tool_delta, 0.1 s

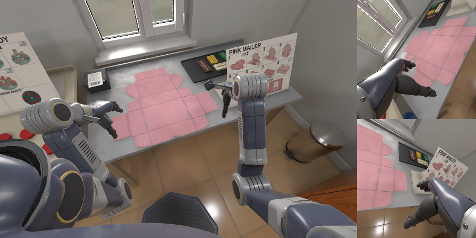R 190 486 397, 0 100 0, 18 0 98, 96, tips 15 -12 123, 21 106 124, 4 106 125, -13 107 122, -28 104 102. L -243 474 292, 0 100 0, -18 0 -98, 93, tips 42 -4 125, 21 -111 122, 4 -113 124, -13 -110 121, -28 -104 103. Base. Head 10 57. Camera 1429, 0 84 55, 100 0 0

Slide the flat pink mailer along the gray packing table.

R500500500 L500500500500500500451t526414458i505467474m500468485r496475486l491485488 B500500500
